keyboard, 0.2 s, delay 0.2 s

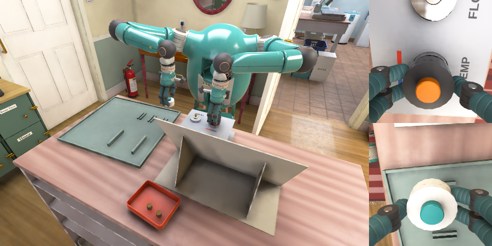R -67 480 816, -1 100 0, -41 0 -91, 42, tips 0 -29 144, 12 29 146, -12 30 146. L 137 489 692, -1 100 -1, 41 1 91, 42, tips 0 29 144, 12 -30 146, -12 -30 146. Base. Camera 1460, 1 60 80, 100 -1 0

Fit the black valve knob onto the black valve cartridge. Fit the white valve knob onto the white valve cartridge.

R> x14 L> f1 x15 index 0 -2 1 middle 0 -1 0
